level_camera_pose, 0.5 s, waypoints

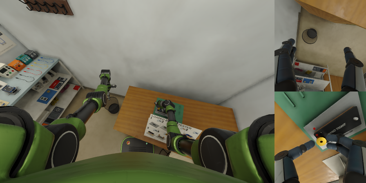R 244 1002 378, -1 100 0, 66 1 -75, 27, tips 0 -21 128, 12 22 131, -12 22 130. L -287 857 502, 0 100 0, -3 0 -100, 126, tips 0 75 145, 12 -74 147, -12 -74 147. Base. Camera 1049, 0 86 52, 100 0 0
R561750345499600500566501425027t500500500i500500500m500500500 L428714375500600500497500400126t500500500i500500500m500500500 B500500500

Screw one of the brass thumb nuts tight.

R561748344500600501600500507028t500498501 L428714376
